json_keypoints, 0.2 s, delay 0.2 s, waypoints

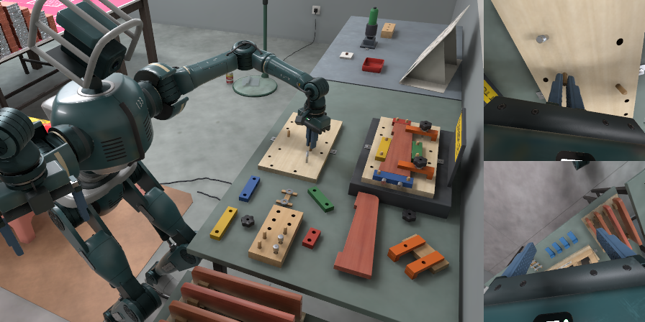R 350 -377 1087, 1 0 -100, 26 97 1, 110. L 477 465 828, 0 0 -100, -94 35 0, 9. Base. Camera 926 -588 1605, -46 65 -60, 83 56 -3
{"right": {"points": [348.5, -377.9, 1206.6, 333.0, -440.3, 1086.2, 366.6, -314.7, 1087.0]}, "left": {"points": [477.2, 464.7, 947.9, 463.2, 469.7, 828.0, 490.1, 459.7, 827.9]}, "base": [0.0, 0.0, 0.000]}

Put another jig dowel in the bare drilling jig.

{"right": {"points": [348.8, -378.2, 1206.6, 333.4, -440.3, 1086.0, 366.3, -314.5, 1087.1]}, "left": {"points": [476.4, 464.0, 939.1, 457.6, 471.3, 819.2, 494.9, 457.9, 819.1]}, "base": [-0.1, 0.0, 0.000]}
